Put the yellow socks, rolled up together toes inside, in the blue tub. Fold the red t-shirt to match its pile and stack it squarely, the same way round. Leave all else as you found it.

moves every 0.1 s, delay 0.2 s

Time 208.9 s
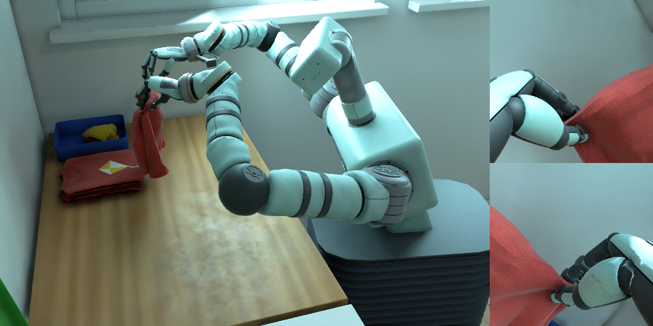C532 R443621538447581475420442483002t515529606i518544606m506544606e520617617 L447622504445578529582557502002t510471605i518457606m503455607e505623421

R505498502500501500500 L504498502 B502498506
L503498501
hold
hold
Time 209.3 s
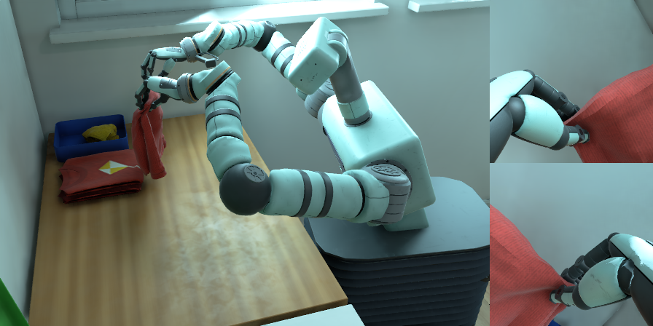C532 R442621538447581474420442483002t515529606i518544606m506544606e518617617 L447621503445578529582557503002t510471605i518457606m503455607e505623421

hold
hold
hold
hold
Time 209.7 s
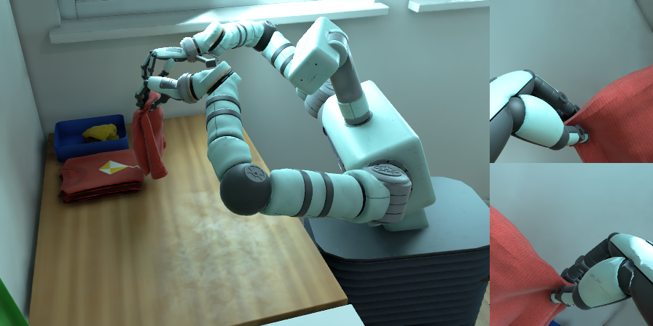C532 R443621538447581474420443483002t515529606i518544606m506544606e518617617 L447621503445578529582557503002t510471605i518457606m503455607e505623421

hold
hold
hold
hold
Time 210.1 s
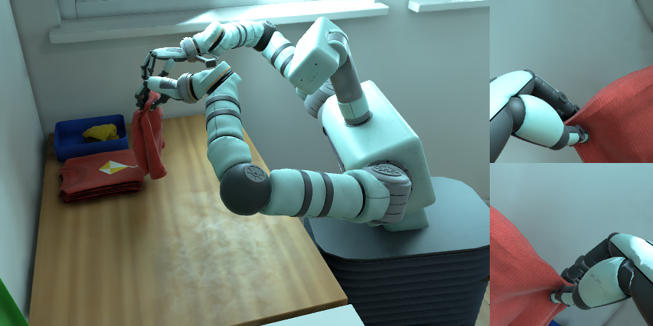C532 R443621538447581474420443483002t515529606i518544606m506544606e518617617 L447621503445578529582557503002t510471605i518457606m503455607e505623421

hold
hold
hold
hold
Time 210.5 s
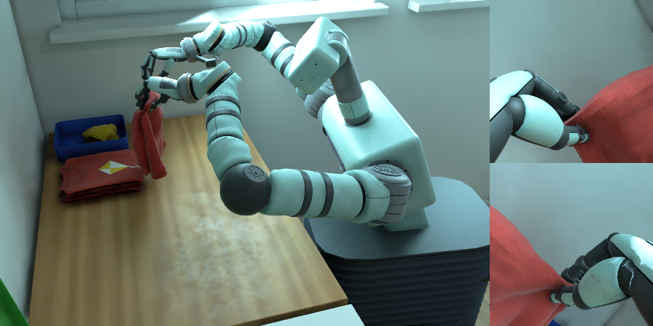C532 R443621538447581474420443483002t515529606i518544606m506544606e518617617 L447621503445578529582557503002t510471605i518457606m503455607e505623421

hold
hold
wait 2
R488498499500499502500 L490499499500500502500
R475498499500499503500 L478499499500500503500
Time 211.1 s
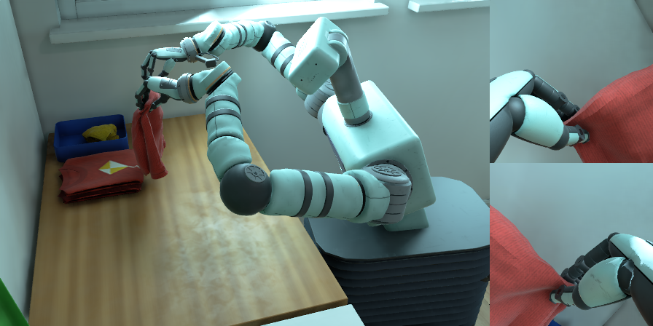C532 R443621538447581474420443483002t515529606i518544606m506544606e518617617 L447621503445578529582557503002t510471605i518457606m503455607e505623421

R470500499500499503500 L473500498501500504500
R471499498500499504500 L474499498501500504500
R472498498500499504500 L477499499501500504500
R474497499499499504500 L478498499501500504500
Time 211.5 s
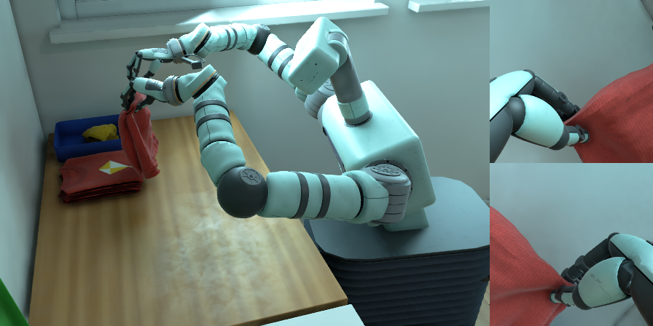C532 R431622537445579474422440482002t515529606i518544606m506544606e514618615 L437622503442576529580560503002t510471605i518457606m503455607e504626423

R475498499499499504500 L478499499500500504500
R475499499500499504500 L477500499500499504500
R475499499500499504500e487504487 L478501499501499504500e497504509
R477498499500499504500 L480500499501500504500
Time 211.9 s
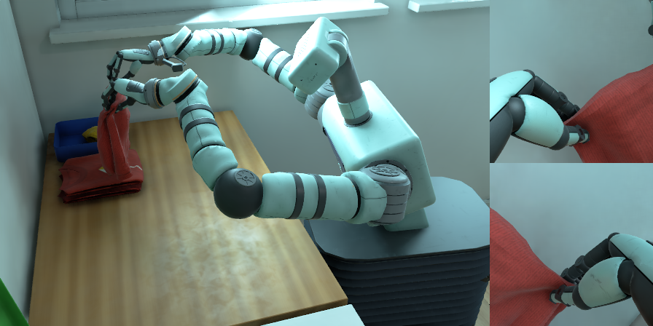C532 R418622537441576472426435481002t515529606i519544606m506544606e507621609 L424622503437572529576565503002t510471605i518457606m503455607e502629427

R478498499500499504500 L481499499500500504500
R479499499499500503500 L481500499500500503500
R479499499499500503500 L481501498501500503500
R479500499500500504500 L482501499501500504500
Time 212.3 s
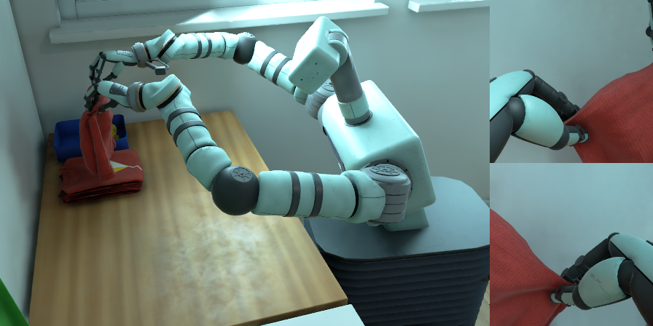C532 R408622537438573471429432480002t515529606i519544606m506544606e504622606 L416623503434570529573568503002t510471605i518457606m503455607e501630430

R480500499500500504500 L482501499
R481500498500500503500 L483501499500500503500
R482501499500500503500 L483500499500500504500
R482501499500500503500 L484501499501499504500
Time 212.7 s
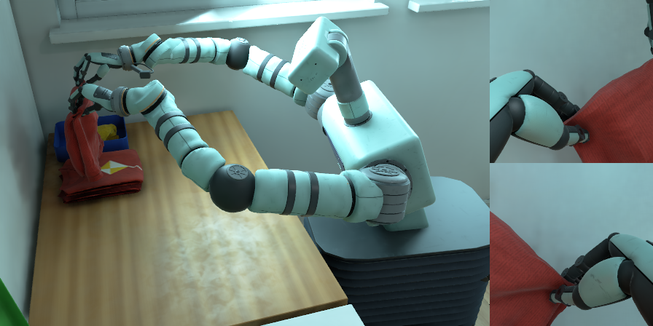C532 R397623536435570470432429481002t515529606i519544606m506544606e498625598 L406624503431567529570571504002t510471605i518457606m503455607e500632436

R482501499500500503500 L485501499501499503500
R483501499499500503500 L485502499500500503500
R484501499499500503500 L485502499500500503500
R485502499500500504500 L486502499500500503500
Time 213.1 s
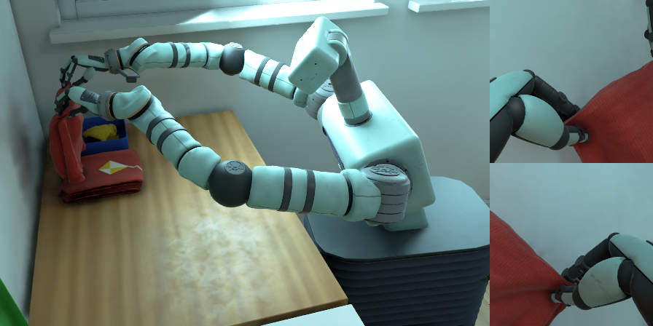C532 R389624536433568470435427481002t515529606i519544606m506544606e496626594 L398625503429564529568574504002t510471605i518457606m503455607e499633440

R486502499 L487503499501500503500
R488502499500501502500e492500479 L488503499
R494500498500501502500 L494500499500500502500
hold
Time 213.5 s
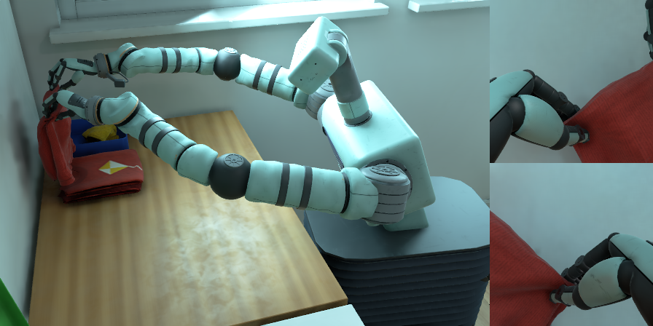C532 R381625536431565469437424481002t515529606i519544606m506544606e492628587 L391628503427561530565576504002t510471605i518457606m503455607e498634448

hold
R504498499
hold
hold
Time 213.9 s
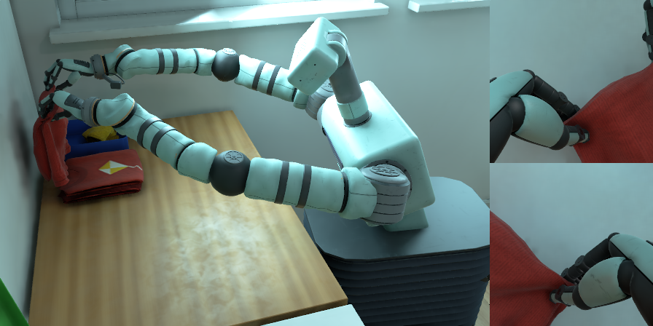C532 R379625536430564470438424481002t515529606i519544606m506544606e491627584 L390627503426560530564577504002t510471605i518457606m503455607e498634451

hold
hold
L504498498
L505498497
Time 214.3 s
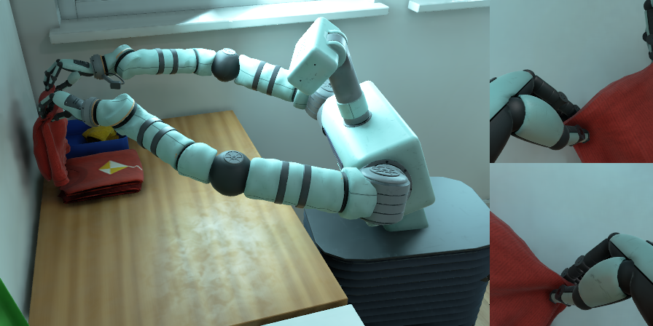C532 R379625536430564470438424481002t515529606i519544606m506544606e491627584 L389628503426560530564577504002t510471605i518457606m503455607e498634451

hold
hold
hold
hold
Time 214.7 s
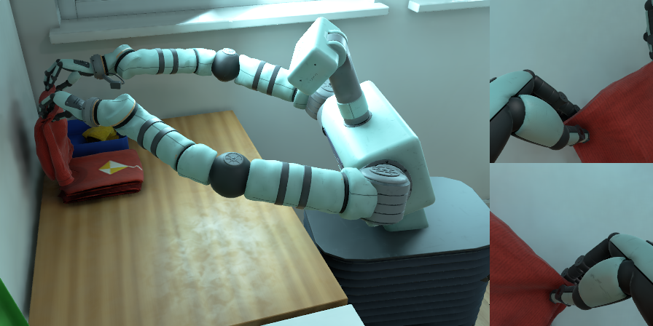C532 R379625536430564470438424481002t515529606i519544606m506544606e491627584 L390627503426560530564577504002t510471605i518457606m503455607e498634450

hold
hold
hold
hold
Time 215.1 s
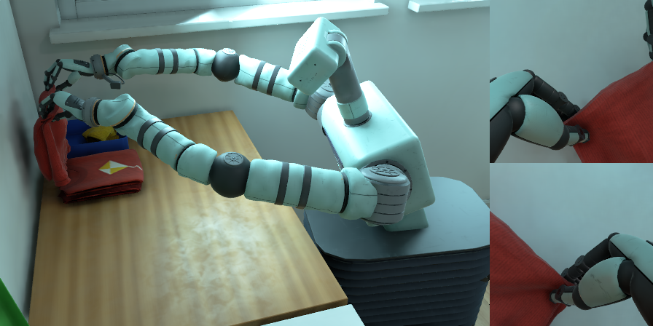C532 R379625536430564470438424481002t515529606i519544606m506544606e491627584 L390627503426560530564577504002t510471605i518457606m503455607e498634450

hold
hold
hold
hold
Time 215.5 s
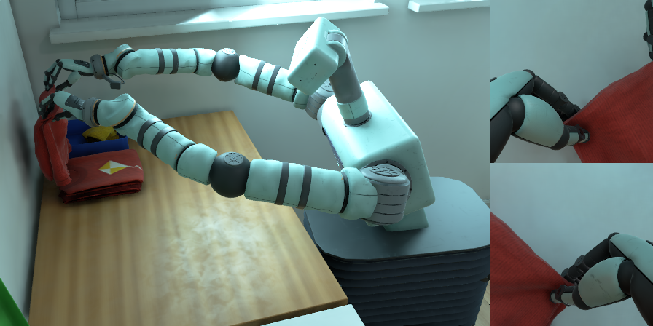C532 R379625536430564470438424481002t515529606i519544606m506544606e491627584 L390627503426560530564577504002t510471605i518457606m503455607e498634450

hold
hold
hold
R499501497 L499501497
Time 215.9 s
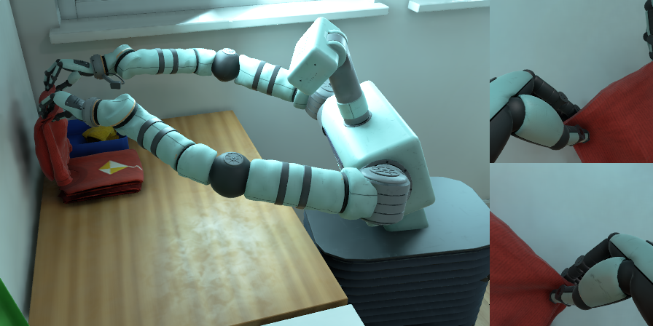C532 R379625536430564470438424481002t515529606i519544606m506544606e491627584 L390627503426560530564577504002t510471605i518457606m503455607e498634450

R495503495 L495504495
R497504495 L495505495
R501505497 L499506497
R505507500 L505508499500499499500
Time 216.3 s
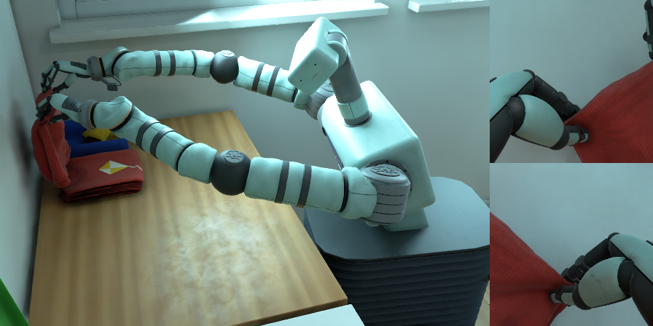C532 R377627535430564469438424481002t515529606i519544606m506544606e490628579 L387629501426560530564577504002t510471605i518457606m503455607e499634453

R510509501500500499500e502502507 L510509501
R516511502501500498500e503502515 L515510503500499498500
R520513503501500497500 L518512504501499497500e499507486
R520515505501500496500 L519514504501499496500e499507487
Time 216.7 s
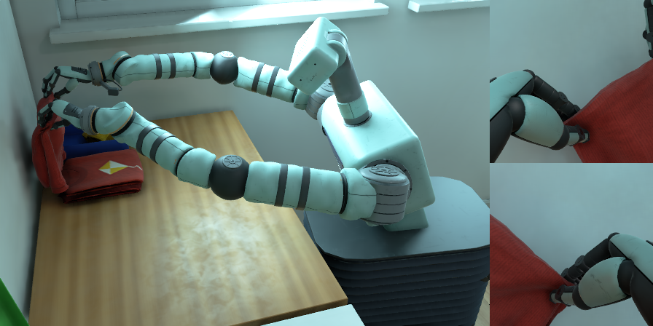C532 R378631535430565470437424481002t515529606i519544606m506544606e490628581 L389633502426561529565576505002t510471605i518457606m503455607e498636451

R520515505501500496500 L519513505500500496500e499509489
R520515504501500496500 L519513505500500496500
R519515504502500496500 L518514504501499496500
R519515504502500496500 L518514504501498496500
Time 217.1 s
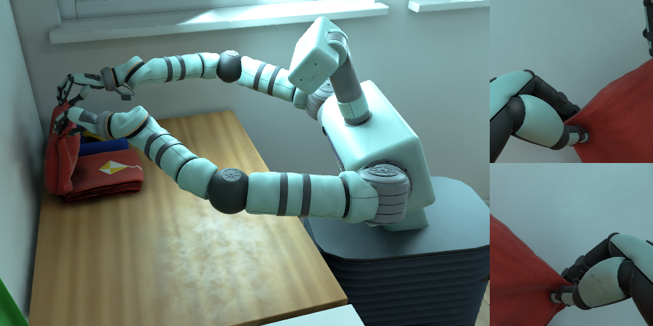C532 R386638538434569471433428480002t515529606i519544606m506544606e494632592 L396640505430565528569572506002t510471605i518457606m503455607e498640444

R520517504501500496500 L519515505500498495500
R520516505501500495500 L519516505500498495500
R519516505502500495500 L518515505501498495500
R519517504502500495500 L518515504501499495500
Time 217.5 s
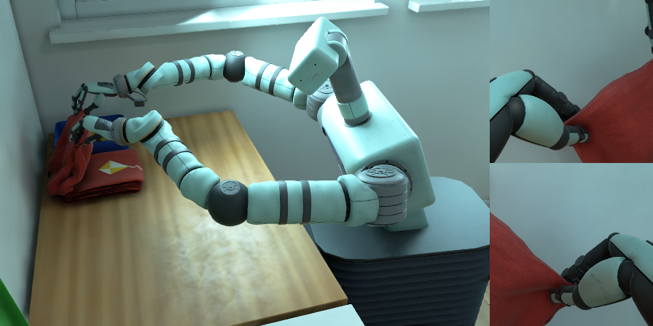C532 R394645541438574473429433479002t515529606i519544606m506544606e497635600 L404647507434570527574567508002t510471605i518457606m503455607e498644440

R519516504501501495500 L518514504501499495500e500507499
R518515504501501495500 L517514504501498495500e500506500
R517514504501500495500 L516513505500498495500
R516515504501500495500 L516513505500499495500
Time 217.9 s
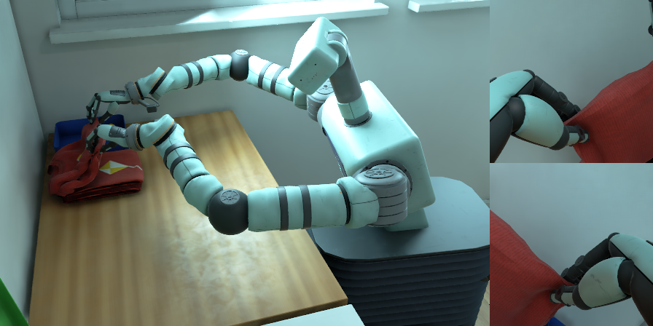C532 R402653543443578475424438479002t515529606i518544606m506544606e501636606 L411655510438574526578561511002t510471605i518457606m503455607e498649439

R516513504502501495500 L515513504501499495500
R516513504502501495500 L515513504501499495500
R516513504501501495500 L515512504501498495500
R515513504501501495500 L515512504501498495500
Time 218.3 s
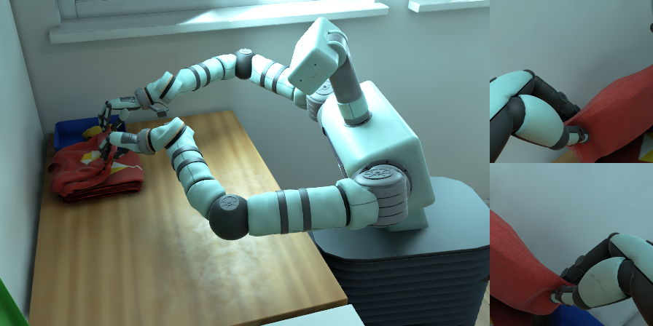C532 R409661546450583478419445479002t515529606i518544606m506544606e505637612 L419662512444579526583555513002t510471605i518457606m503455607e498653439

R515513504502500495500e503499503 L515511504501499495500
R515513503502500495500e504496503 L514511504501499495500
R513512503501501495500e502499502 L513510503501499495500
R509507502 L509506502
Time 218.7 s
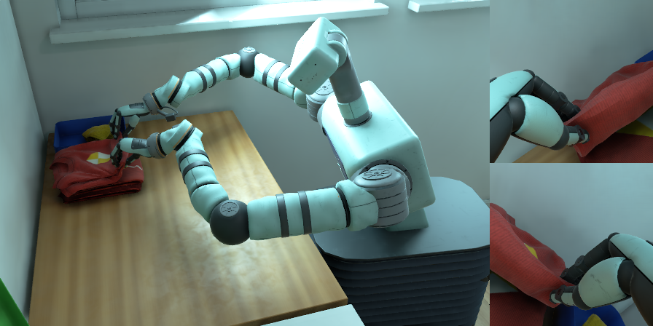C532 R415667548455587480416451478002t515529606i518543606m506544606e507637614 L424668514449582526586549516002t510471605i518458606m503455607e499656439

L503502500
hold
hold
hold
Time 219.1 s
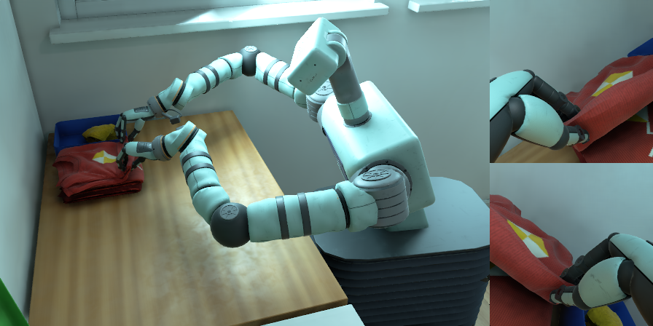C532 R417670549458588480414454479002t514529606i518543606m506544606e509636616 L426671515451584526587546517002t510471605i518458606m503455607e499658440

hold
R501498498
R501498497 L500498500
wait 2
L501498499
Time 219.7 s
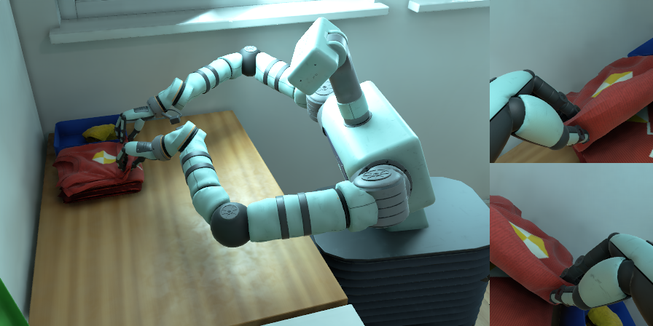C532 R417670548458588480414454479002t514529606i518543606m506544606e508636615 L426670515451584526587546517002t510471605i518458606m503455607e499658440

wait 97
R504500499 L504500499
R506502499500500501500 L507502500500499502500
R508503500500500503500 L509503500499499503500e501503499
R510505501499500503500 L509504500499499503500
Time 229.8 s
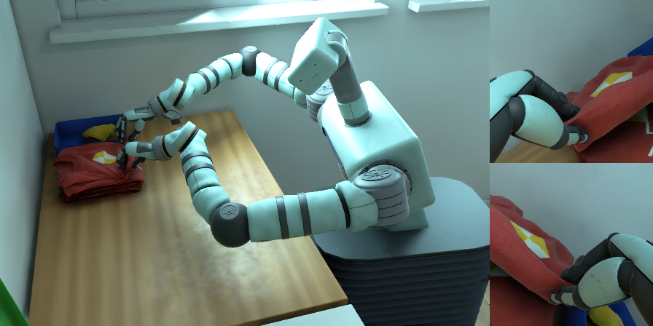C532 R418671548457588480414453479002t514529606i518543606m506544606e509637616 L427671515450583525587547517002t510471605i518458605m503455607e499659440

R510505501499500503500 L510504501500500503500
R509505500499500503500 L510505501500500503500
R508504500500500503500 L508504500499499503500
R507502500500500502500 L507503500499499502500
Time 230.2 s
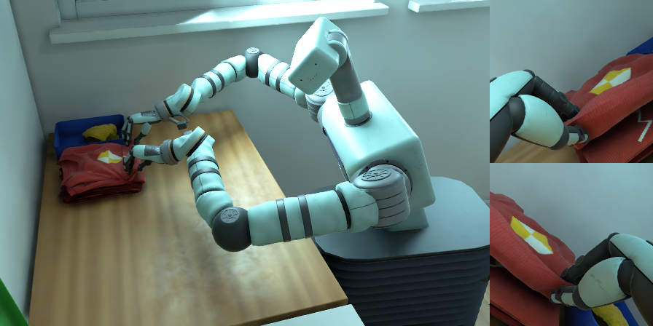C532 R422673549453586479416450479002t514529606i518543606m506544606e511638618 L430673516447581524585551517002t510471605i518458606m503455607e499660439

R505501499
hold
hold
R501498499500500501500
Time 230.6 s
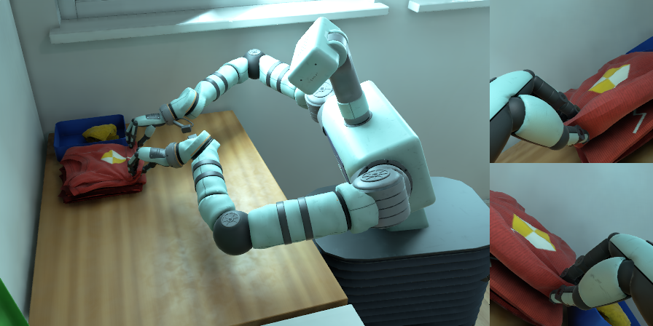C532 R424675549451585479417448480002t515529606i518543606m506544606e512640619 L432675516445580523583553517002t510471605i518458606m503455607e500663439

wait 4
L502499499
hold
hold
L501498499
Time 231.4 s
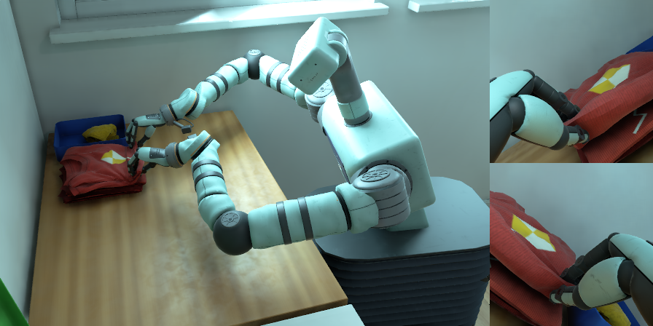C532 R423675549451584479418447480002t515529606i518543606m506544606e512641620 L432675516445580523583553517002t510471605i518458606m503455607e500663439

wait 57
Rt501526489i498485493m498493496 Lt505475490i498513494m501508495
Rt499509496i499502500m498504499 Lt504492496i500498499m501497497
R502497499t499492499i500514500m498514500 L502497499t503508499i500484500m501487499
Rt499487499i501513499m499513499 Lt502512499i499481500m501487499
Rt499485499i501517498m499516499 Lt502514500i498482499m500485499
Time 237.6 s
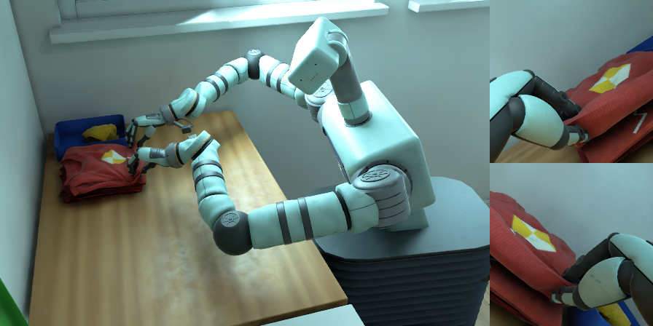C532 R423675549451584479418447480003t514529606i517545606m505545606e512641620 L432675516445580523583553517003t511471605i520457606m503453606e500663439

Rt499491499i500510499m499508500 Lt501509500i498491499m500492499
Rt500497500i500504500 Lt500503500i499498500m500497500
hold
Rt500501500m500499500
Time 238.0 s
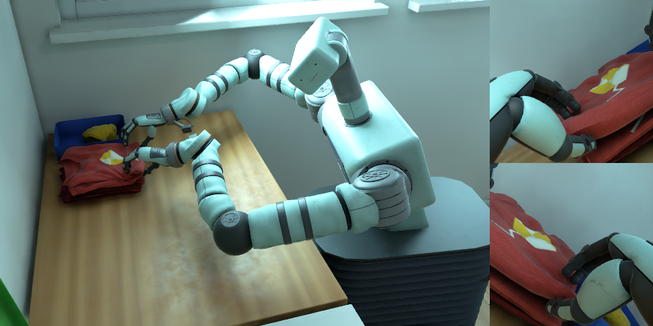C532 R424675549451584479418447480034t513516604i518563605m503562605e513640620 L432675516445580523583553517034t513484604i518437605m504437605e500663439

R501497500 L501497499
R502495500 L502496500
R502495499 L502495500
R502495499 L503494500
R503494500 L503494499
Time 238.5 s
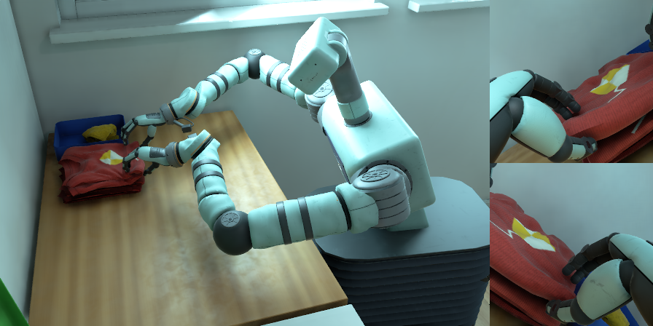C532 R424674549451584479418447480032t513517604i518562605m503562605e513640620 L432674516445580523583553517033t513484604i518438605m504438605e500663439

R505494500 L504494500
R507493501500500499500 L507494501
R509492502501500498500 L510493501
R512492501501500497500 L513492502501500499500
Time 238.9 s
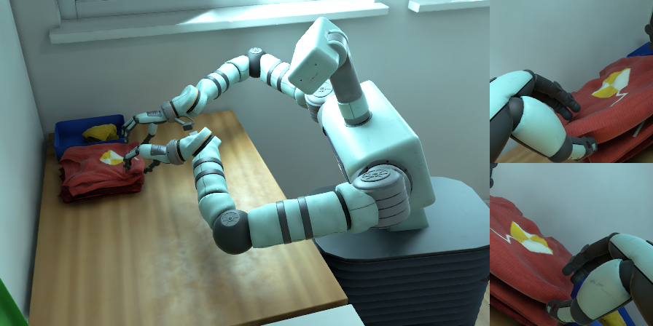C532 R425672549451585479418447480032t513517604i518562605m503562605e514639621 L434672516445580523583553517033t513484604i518438605m504438605e500662440

R513491501501500496500 L513491502501500498500e500497501
R511490501501500496500 L511491501500500498500
R509490500501500496500 L509490499500500497500
R507489498501500495500 L507489498500501497500
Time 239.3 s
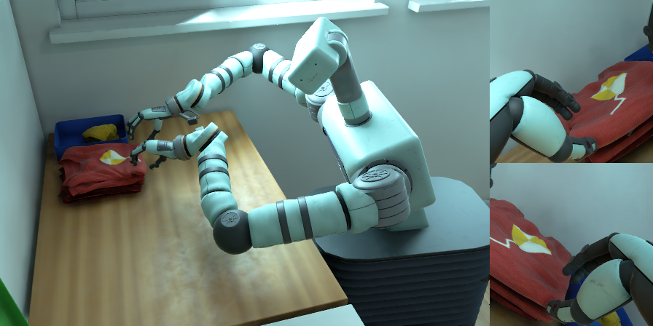C532 R429670550454587480416451479032t513517604i518562605m503562605e516636622 L438670517446581524584551518033t513483604i518438605m504438605e500662440

R505488497502500494500 L506488496500501496500
R505487497502501494500 L506487495500502495500
R505485497502501494500 L507485493499503495500
R505484496503501493500 L507484492498504494500
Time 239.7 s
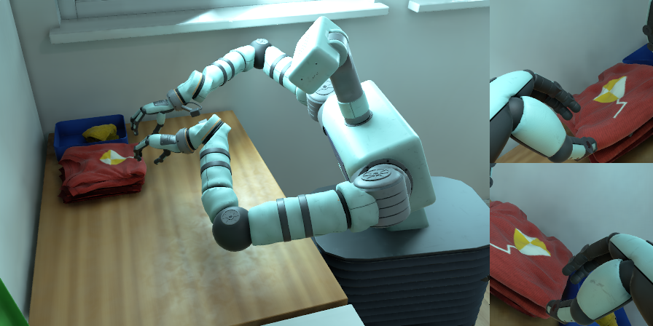C532 R432666550461590482412458478032t513517604i518562605m503562605e517632622 L441666517450583524587547517033t513483604i518438605m504438605e499660440

R505483495504501492500 L506483490498504492500
R505482494504501492500 L506482489498505491500
R504481494504501492500 L506481487496506491500
R504480494504501491500 L506480486495506491500e499480491
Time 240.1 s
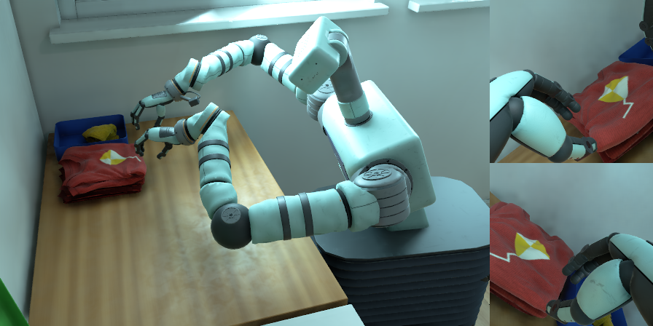C532 R434660549471595486408468478032t513517604i518562605m503562605e515628619 L444660514460588525592538511033t513483604i518438605m504438605e499656437

R504479493504501490500 L506479485495507490500
R503479492505502489500e487485480 L506478484495508489500
R502477491505502489500 L506477483494509489500
R503476491505501489500 L506476483493509489500
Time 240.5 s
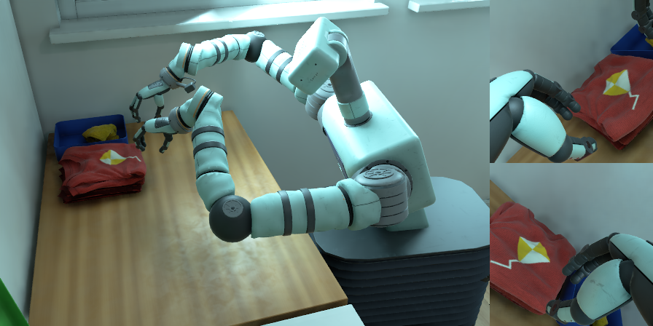C532 R436652547484598492404483478032t513517604i518562605m503562605e511624614 L446652508476594522597525500033t513483604i518438605m504438605e499648433

R503483494504500492500 L505482488495506492500
R502492497 L503492495498503497500
hold
L501499499
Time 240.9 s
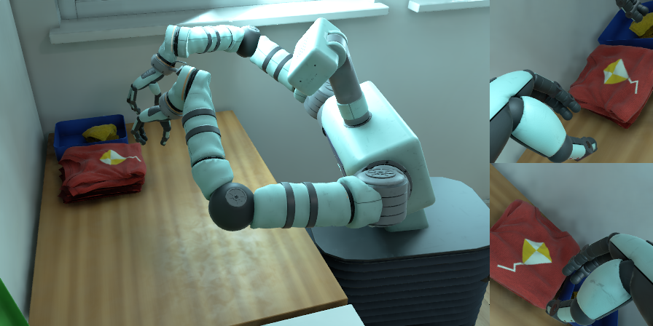C532 R437644544500600500402500479032t513517604i518562605m503562605e507617606 L449644501493599516599510486033t513483604i518438605m504438605e499639431

Rt500499500i500501500m500501500 Lt500501500i500499500m500499500
R504497498500501500500t500493500i500507500m500507500 L504497496t500506500i500493500m500494500
R508495496t500488500i500512500m500513500 L508496492499500499500t500512500i500488500m500488500
R511493493500501500500t500483500i500516500m500517500 L511494488498501499500t500516500i500484500m500484500
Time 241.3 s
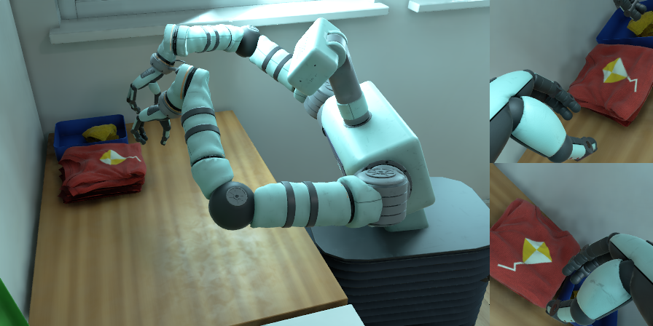C532 R437644544500600500402500479033t513517604i518562605m503562605e506617605 L449643501493599515599509485033t513484604i518438605m504437605e500639430

R512493492500502500500t500482500i500518500m500518500 L513492486498501499500t500518500i500482500m500482500
R514492491500502500500t500483499i500516499m500517500 L514492484497501499500t500517499i500484499m500483500
R515491490500502500500i500510498 L516492483497501499500i500490498
R516491490500503500500 L517491482497502498500
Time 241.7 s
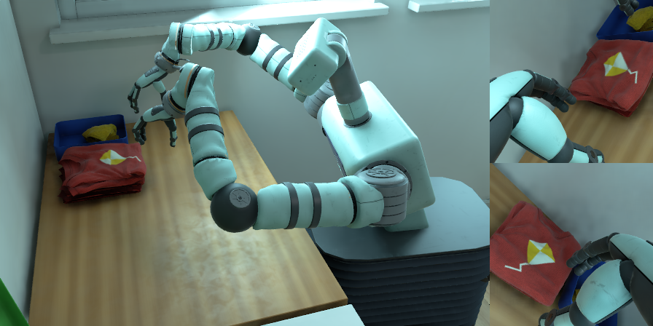C532 R441642542500600500402500481066t513501605i518579606m503579606e507615605 L453642497494599513598508484065t513499605i518421606m504422606e501637426

R517491490 L517490481497502498500
R517490490500502500500 L517490481497501499500
R516490489500503500500 L518491481497501499500
R516491489 L517491481497502498500
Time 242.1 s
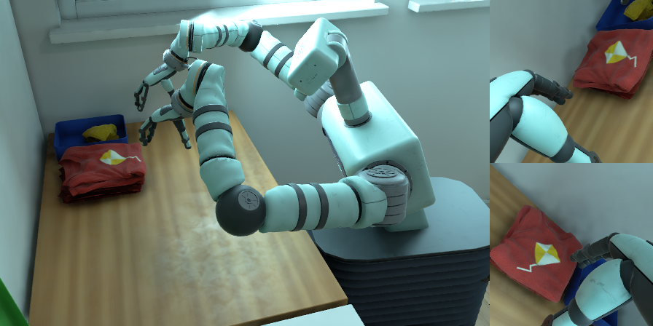C532 R447639538500600500401500485081t513490603i518586605m503590606e508612604 L460639489496600508598505482081t513510603i518414605m504411606e504633419

R516492490500502500500 L516491482497502498500
R515492491500502500500 L515491484497502499500e507496489
R514491492500502499500 L514492485497501499500e507496490
R512492493500502499500 L513493487498501499500e506498491
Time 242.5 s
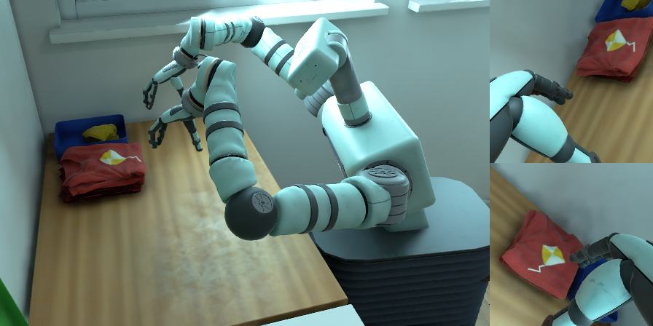C532 R455635533499600500401499489081t513490603i518585605m503590606e509607602 L468635480498600504598502479081t513510603i518414605m504411606e509628410

R510494494 L511493489498501499500
R507496496500501500500 L507496493
L503497497
hold
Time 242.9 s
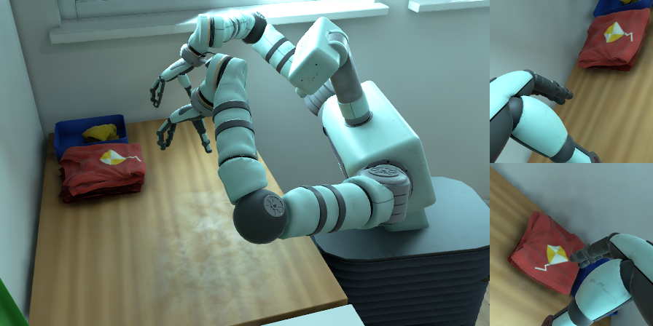C532 R459632530500600500400500491081t513490603i518585605m503590606e510605600 L472633474500600500597501477081t513510603i518414605m504411606e512626406

hold
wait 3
L501499501
hold
hold
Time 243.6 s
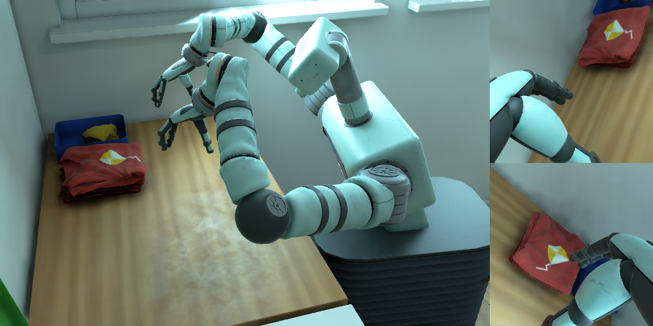C532 R460632530500600500400500491081t513490603i518585605m503590606e510605600 L473632474500600500597500477081t513510603i518414605m504411606e512626406

L502498500
hold
hold
hold
hold
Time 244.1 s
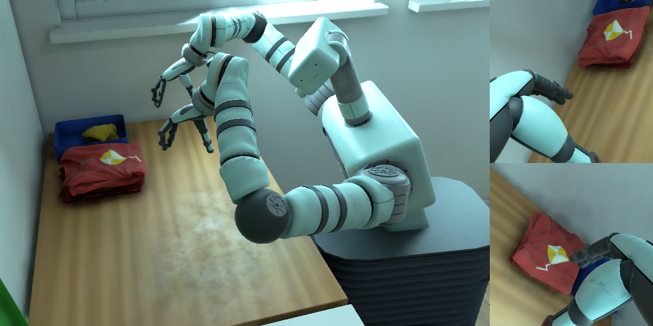C532 R460632530500600500400500492081t513490603i518585605m503590606e510605600 L473632474500600500597500477081t513510603i518414605m504411606e512625406

hold
hold
hold
hold
